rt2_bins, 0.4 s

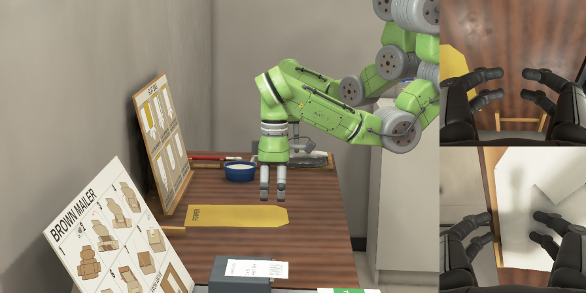R 370 -517 32, -5 -1 -100, 0 100 -1, 63, tips 19 -40 142, 18 39 141, -18 35 141, -18 -40 142. L 403 317 115, 0 0 -100, -1 100 0, 24, tips 18 20 131, 18 -20 131, -18 -20 131, -18 20 131. Base. Camera 358 1881 617, 10 -97 -24, -99 -10 0

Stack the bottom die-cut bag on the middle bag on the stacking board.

0 128 128 135 128 128 128 120 128 128 128 128 127 128 128 131 128 128 128 128 128 128 128 128 128 128 206 128 128 128 128 128 128 128 128 128 128 128 128 128 128 128
